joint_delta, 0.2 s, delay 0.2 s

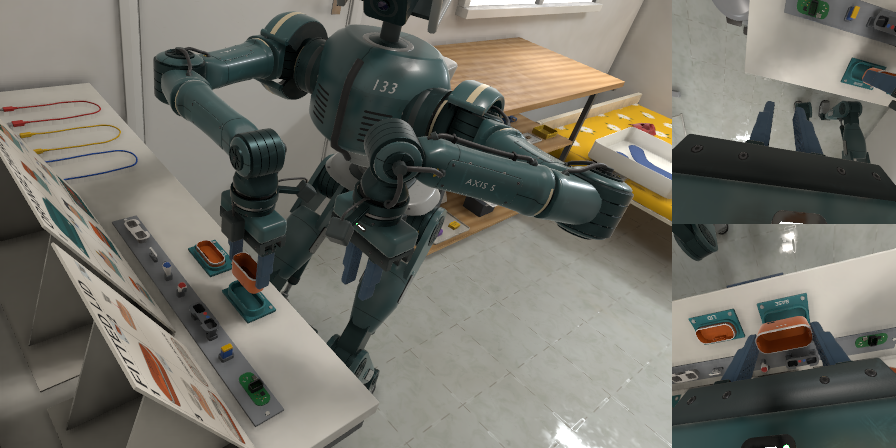R joints 92 1 -87 74 -88 93 -93, 466 68 861, -1 1 -100, 24 97 1, 67. L joints 108 52 -92 100 103 -100 34, 455 255 946, 0 0 -100, -26 -97 0, 26. Torso joints 263. Base. Camera 959 471 1429, -72 -38 -58, -57 80 17

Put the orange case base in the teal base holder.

R476497485497484476507490
